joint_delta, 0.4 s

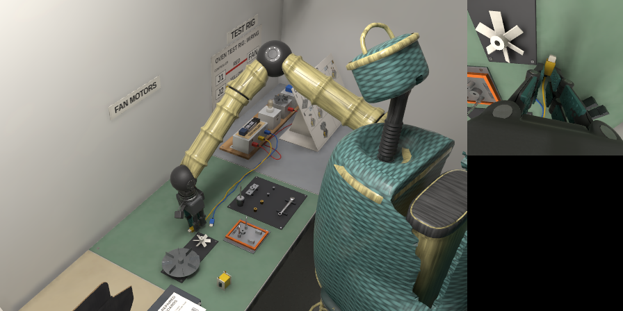R joints 115 -8 49 99 115 58 -3, 601 183 28, 1 -21 -98, 100 1 0, 15. Torso joints 696. Base. Camera -414 1018 1276, 57 -57 -59, -70 -71 1

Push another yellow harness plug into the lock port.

R520527507519505511487485 B500500500
